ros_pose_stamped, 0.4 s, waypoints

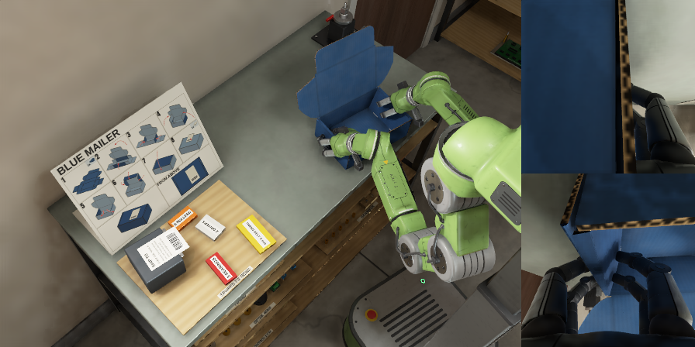R 541 -112 52, 56 0 -83, 2 100 1, 17, tips 18 -16 144, 18 17 144, -18 12 143, -18 -15 144. L 539 124 35, 71 2 -70, -4 100 -1, 4, tips 19 8 143, 18 -11 142, -18 -12 143, -18 8 144. Base. Camera -193 823 1338, 47 -29 -83, -53 -85 0
right_pose: {position: {x: 0.5406, y: -0.1122, z: 0.0524}, orientation: {x: 0.012, y: 0.956, z: 0.002, w: 0.292}}
right_gripper: {position: 0.0173}
right_thumb: {thumb_x: 0.0181, thumb_y: -0.0162, thumb_z: 0.1439}
right_index: {index_x: 0.0184, index_y: 0.0171, index_z: 0.1435}
right_middle: {middle_x: -0.0184, middle_y: 0.0121, middle_z: 0.1426}
right_ring: {ring_x: -0.0184, ring_y: -0.0150, ring_z: 0.1436}
left_pose: {position: {x: 0.5390, y: 0.1244, z: 0.0345}, orientation: {x: -0.018, y: 0.922, z: 0.005, w: 0.387}}
left_gripper: {position: 0.0037}
left_thumb: {thumb_x: 0.0185, thumb_y: 0.0085, thumb_z: 0.1433}
left_index: {index_x: 0.0184, index_y: -0.0113, index_z: 0.1423}
left_middle: {middle_x: -0.0184, middle_y: -0.0118, middle_z: 0.1432}
left_ring: {ring_x: -0.0184, ring_y: 0.0077, ring_z: 0.1437}
base: {forward: 0.0000, left: 0.0000, turn_left: 0.000}

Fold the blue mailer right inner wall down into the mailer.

right_pose: {position: {x: 0.5415, y: -0.1146, z: 0.0453}, orientation: {x: 0.011, y: 0.957, z: -0.001, w: 0.290}}
right_gripper: {position: 0.0026}
right_thumb: {thumb_x: 0.0181, thumb_y: -0.0036, thumb_z: 0.1395}
right_index: {index_x: 0.0184, index_y: -0.0055, index_z: 0.1350}
right_middle: {middle_x: -0.0184, middle_y: -0.0046, middle_z: 0.1353}
right_ring: {ring_x: -0.0184, ring_y: 0.0041, ring_z: 0.1354}
left_pose: {position: {x: 0.5381, y: 0.1236, z: 0.0306}, orientation: {x: -0.013, y: 0.920, z: 0.001, w: 0.391}}
left_gripper: {position: 0.0000}
left_thumb: {thumb_x: 0.0185, thumb_y: -0.0046, thumb_z: 0.1356}
left_index: {index_x: 0.0184, index_y: 0.0074, index_z: 0.1327}
left_middle: {middle_x: -0.0184, middle_y: 0.0102, middle_z: 0.1319}
left_ring: {ring_x: -0.0184, ring_y: -0.0172, ring_z: 0.1297}
base: {forward: -0.0001, left: 0.0003, turn_left: 0.000}
